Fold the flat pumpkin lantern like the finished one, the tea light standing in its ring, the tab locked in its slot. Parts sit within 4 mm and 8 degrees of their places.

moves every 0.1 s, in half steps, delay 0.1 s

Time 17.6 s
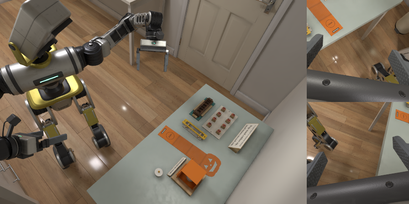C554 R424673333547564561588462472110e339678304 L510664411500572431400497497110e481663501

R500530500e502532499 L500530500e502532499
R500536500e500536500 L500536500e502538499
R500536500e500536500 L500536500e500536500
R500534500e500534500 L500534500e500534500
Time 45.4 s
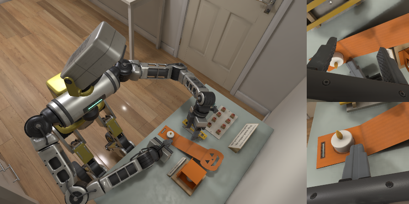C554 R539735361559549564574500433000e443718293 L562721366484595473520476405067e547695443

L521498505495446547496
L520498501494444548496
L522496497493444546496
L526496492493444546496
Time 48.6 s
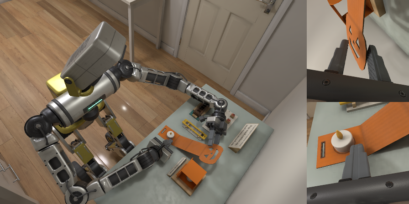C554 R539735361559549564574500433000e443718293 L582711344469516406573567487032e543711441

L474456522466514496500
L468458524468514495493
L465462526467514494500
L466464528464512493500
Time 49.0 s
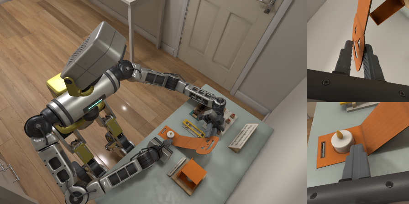C554 R539735361559549564574500433000e443718293 L575702349459493409573558463019e541715442

L464466532466510492500
L462470533467508491494
L459474532469506487500
L461480529474504484487
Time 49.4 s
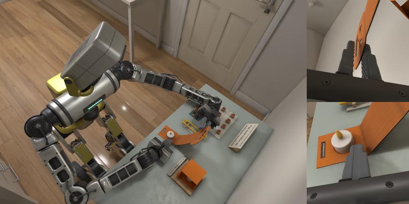C554 R539735361559549564574500433000e443718293 L566694357451472417573538444013e537721447

L471486525481502486500
L481492515489502491500
L492496506494502494500
hold
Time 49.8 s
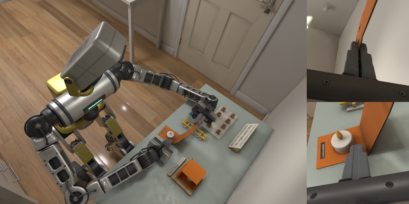C554 R539735361559549564574500433000e443718293 L561692361448469421576526440002e535723449

L500500500
hold
L500500500498500501500
L497498499494500494500
L492498503487500487500
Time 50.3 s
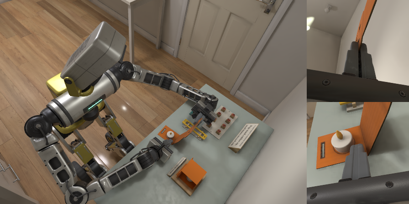C554 R539735361559549564574500433000e443718293 L561691361446469421576523439002e535723449

L487496509476500475500
L480496513465500463500
L476496514461500456500
L475498517460498455500
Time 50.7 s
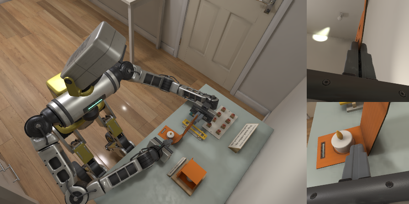C554 R539735361559549564574500433000e443718293 L557691364439468427578495437002e535724447

L476502518460498455500
L475504520459500453500
L472508519459500453500
L472510519460500452500
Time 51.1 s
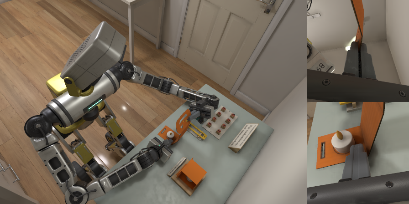C554 R539735361559549564574500433000e443718293 L552691368429472436568450446002e534726443

L472514519460500452500e493512486
L475518520461500454500e493514486
L476520518461500454500
L478522517461500454500e498504504
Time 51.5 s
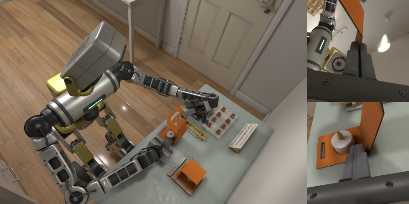C554 R539735361559549564574500433000e443718293 L546694373420482443543416466002e533728441

L477524516460500452500e501494519
L478526515460500452500e502486532
L481528515460500452500e503482537
L485530513461500454500e500484536
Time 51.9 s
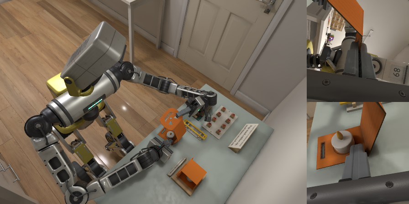C554 R539735361559549564574500433000e443718293 L541700376416496446509401494002e533727445

L485530510463500453500e497488531
L487532509462500451500e494492531
L490532507460500452500e493494529
L492532506460500452500
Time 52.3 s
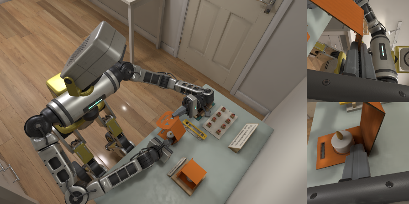C554 R539735361559549564574500433000e443718293 L538708379418513444469409525002e532724454

L493530504460500452500
L495532503460500452500
L497532502461500454500e480510521
L497528502461500454500e481502530
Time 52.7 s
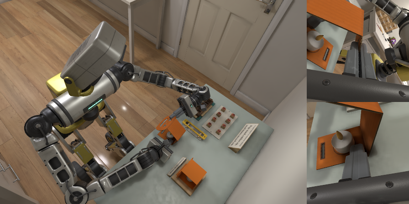C554 R539735361559549564574500433000e443718293 L537714380425525438439437548002e527727458

L494526502462500451500
L494526502462500451500
L497526502463502455500
L497522502466502460500
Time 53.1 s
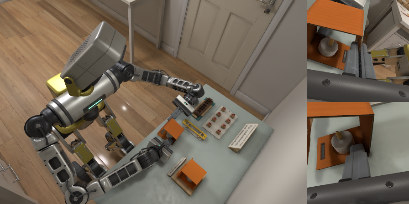C554 R539735361559549564574500433000e443718293 L536719381435531431424473559002e523729462

L497516502475502471500
L496510501484500480500
L497506499492500491500
hold
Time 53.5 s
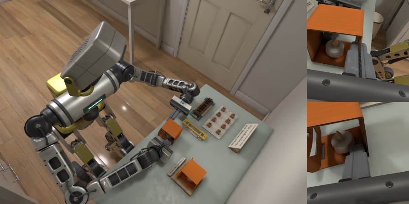C554 R539735361559549564574500433000e443718293 L535722381442533426421499562002e517734464

hold
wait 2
L500502500
L500506500
L499510498
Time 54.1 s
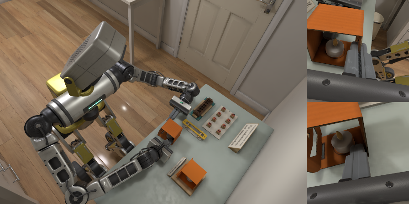C554 R539735361559549564574500433000e443718293 L535723381441532426421499562002e516734464

L499512498
L499510498
L500510500
hold
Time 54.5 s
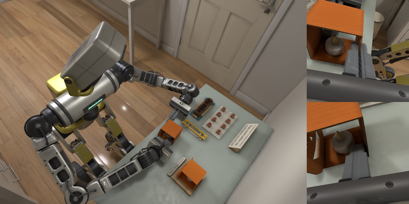C554 R539735361559549564574500433000e443718293 L535725381441532426421499562002e515735464

hold
R502502499500500500500 L500500500
hold
R500502500
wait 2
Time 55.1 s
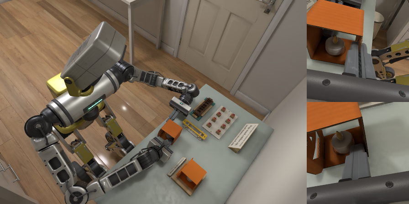C554 R539735361559549564574500433000e443718293 L535725381441532426421499562002e515735464

hold
L499500498500500500512
hold
hold
L500502500498502501500
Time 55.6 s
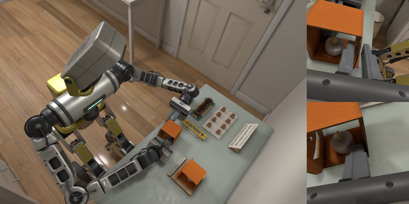C554 R539735361559549564574500433000e443718293 L535725381441533426421499562014e515735464

hold
hold
hold
R500496500 L506496508
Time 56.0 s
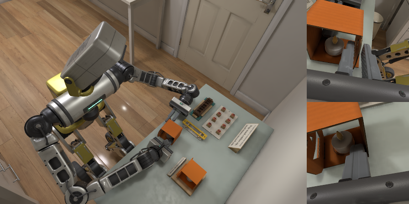C554 R539735361559549564574500433000e443718293 L535725381440532426422499563014e515735463

R499490498 L513492515
R496480493 L520488525502500499500
R489474488 L527480533502500496540
R480468477 L527464533507500493540
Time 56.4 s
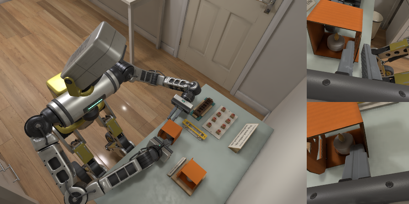C554 R538731359559549564574500433000e443716291 L539722386441533426422500562014e517732465

R473460470500500500540 L525446529515500490540e536446524
R472446469500500500540 L518432524520500484517e545426527
R474436472500500500540 L513428520522500483500e545420523
R477430472500500500520 L509442513519500485500e533426521
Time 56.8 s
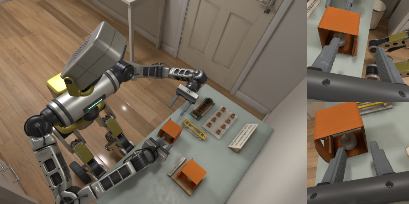C554 R532720353559549564574500432055e438711285 L543708392445549432422499562060e526717470

R480430477 L506462508513500491500e520436523
R484446484 L505482504e507464514
R491466490 L503496501e501490504
R497484495
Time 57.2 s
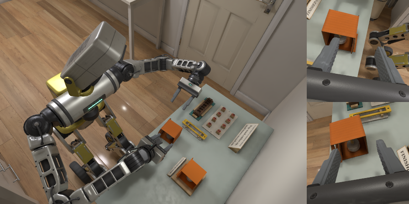C554 R529708349559549564574499432060e436705282 L544703393448555435422499562060e529709473

hold
R500500500
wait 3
R502502499
hold
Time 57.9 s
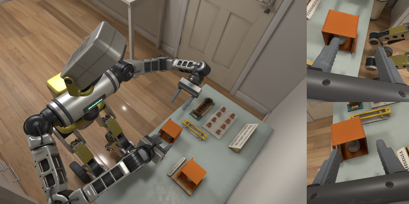C554 R529707348559549564574500432060e436705282 L544703393448555435422499562060e529709473

R502500499
hold
hold
hold
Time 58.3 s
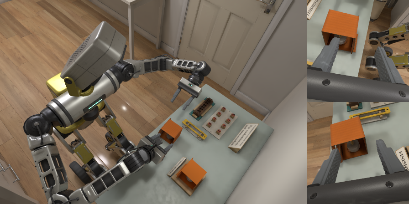C554 R529707348559549564574500432060e436705282 L544703393448555435422499562060e529709473

hold
hold
hold
hold
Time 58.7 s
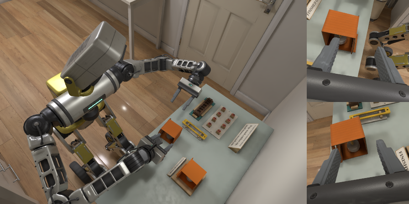C554 R529707348559549564574500432060e436705282 L544703393448555435422499562060e529709473

done
